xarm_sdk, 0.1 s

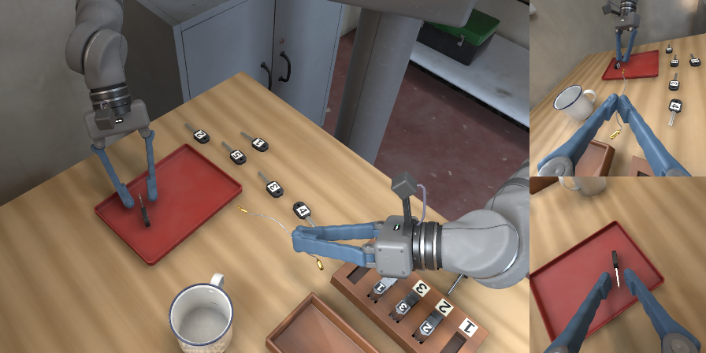R 662 -336 927, 44 37 -82, 64 -76 0, 24. L 694 -34 999, 3 -92 -38, -87 17 -47, 0. Camera 1046 7 1586, -59 -18 -78, -32 95 3
right.set_servo_cartesian([662.2, -336.3, 926.5, 179.8, -34.9, 40.3])
right.set_gripper_position(165)
left.set_servo_cartesian([694.2, -33.7, 999.2, -129.2, -52.7, -145.2])
left.set_gripper_position(0)

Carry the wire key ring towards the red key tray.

right.set_servo_cartesian([662.2, -336.3, 939.5, 179.8, -34.9, 40.3])
left.set_servo_cartesian([694.2, -33.7, 999.1, -129.2, -52.7, -145.2])
left.set_gripper_position(1)
